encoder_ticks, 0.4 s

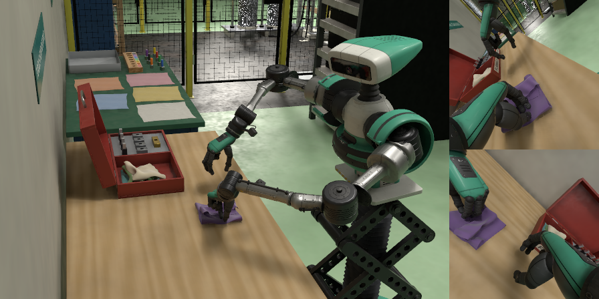R joints 104 68 -104 123 -125 58 -121, 501 -206 88, 1 0 -100, 99 13 1, 43, tips 15 18 124, 24 76 125, 6 76 125, -10 40 66, -21 39 59. L joints 75 28 -76 76 102 -60 -54, 535 2 17, -1 -7 -100, 0 100 -7, 3, tips 15 -38 124, 23 -56 125, 6 -56 125, -10 -40 66, -21 -39 60. Torso joints 230. Base. Camera 961 1474 951, -25 -88 -41, -96 26 2
3232,2822,860,3444,631,2710,668,43,15,18,124,24,76,125,6,76,125,-10,40,66,-21,39,59,2899,2371,1189,2913,3209,1360,1433,3,15,-38,124,23,-56,125,6,-56,125,-10,-40,66,-21,-39,60,230,0,0,2048

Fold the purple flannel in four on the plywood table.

3232,2821,860,3443,631,2710,668,43,15,17,124,24,76,125,6,76,125,-10,40,65,-21,39,58,2897,2362,1187,2906,3207,1362,1433,44,15,-11,123,23,-77,125,6,-76,125,-10,-40,66,-21,-39,59,230,0,0,2048
